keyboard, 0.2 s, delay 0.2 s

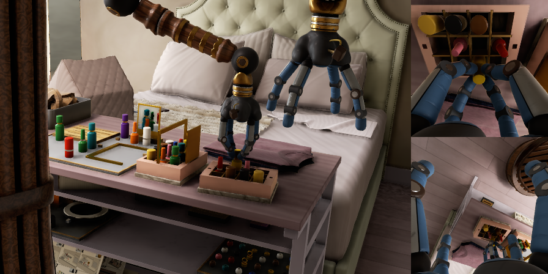R 255 227 1096, 0 100 0, -77 0 64, 195, tips 0 -110 179, 109 0 179, 0 109 179, -109 0 179. L 128 449 1494, 0 100 0, -87 0 -49, 17, tips 0 17 178, 19 0 179, 1 -19 178, -18 0 179. Base. Camera 553, 2 26 96, 100 -6 0

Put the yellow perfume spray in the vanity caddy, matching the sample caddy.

L> x15
